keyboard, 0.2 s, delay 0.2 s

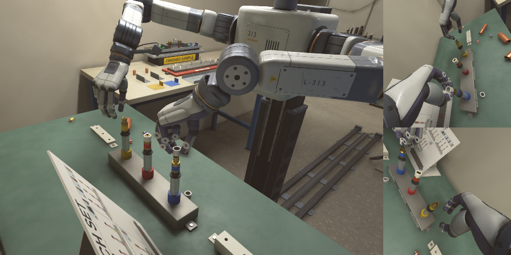R -195 329 677, 0 100 0, -32 0 -95, 30, tips 15 24 124, 24 69 125, 6 69 125, -10 40 66, -21 39 59. L -9 309 474, 0 100 0, 95 0 -32, 11, tips 15 -33 124, 24 -58 126, 6 -60 125, -10 -42 56, -22 -41 51. Base. Camera 502, 3 48 88, 100 -7 0

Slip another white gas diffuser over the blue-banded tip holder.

L> f5 x11
